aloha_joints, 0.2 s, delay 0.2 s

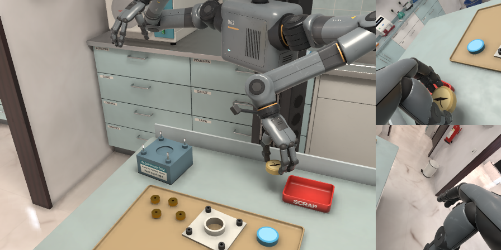R joints 39 71 -5 139 71 -104 58, 477 -225 1187, 1 0 -100, 100 0 1, 96, tips 17 -13 122, 29 106 123, 6 107 125, -18 107 121. L joints 70 104 -93 136 58 -89 139, 430 428 958, 0 -1 -100, -8 -100 1, 47, tips 17 -13 124, 26 -76 125, 6 -77 124, -13 -42 57. Torso joints 667. Base. Camera 1141 962 1570, -53 -70 -49, -78 62 -3
[1.222, 1.823, -1.623, 2.381, 1.019, -1.546, 2.429, 0.49, 0.017, -0.013, 0.124, 0.026, -0.076, 0.125, 0.006, -0.077, 0.124, -0.013, -0.042, 0.057, 0.674, 1.239, -0.089, 2.423, 1.240, -1.809, 1.015, 1.00, 0.017, -0.013, 0.122, 0.029, 0.106, 0.123, 0.006, 0.107, 0.125, -0.018, 0.107, 0.121, 0.667, 0.000, 0.000, 0.000]

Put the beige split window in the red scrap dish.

[1.142, 1.942, -1.650, 2.299, 1.086, -1.502, 2.522, 0.34, 0.018, -0.030, 0.122, 0.025, -0.067, 0.124, 0.006, -0.068, 0.122, -0.013, -0.041, 0.057, 0.675, 1.239, -0.091, 2.422, 1.239, -1.808, 1.014, 1.00, 0.017, -0.013, 0.122, 0.029, 0.106, 0.124, 0.006, 0.107, 0.125, -0.018, 0.107, 0.121, 0.667, 0.000, 0.000, 0.000]
